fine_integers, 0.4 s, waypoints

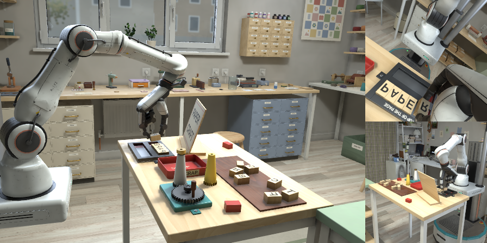R 516 192 69, 14 -2 -99, -99 -9 -14, 20, tips 22 38 176, 21 95 177, 9 63 89, -15 60 80, -31 59 72. Camera 283 -1052 435, 26 93 -24, 96 -26 3
51612,19183,6928,-22479,20657,-1853,1964,2176,3824,17566,2138,9517,17715,929,6317,8890,-1454,6012,7972,-3126,5918,7208

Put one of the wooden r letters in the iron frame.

51514,19297,6612,-22386,20646,-1727,453,2276,6323,16866,2495,7133,17028,929,6417,8890,-1482,6049,7956,-3061,5917,7190
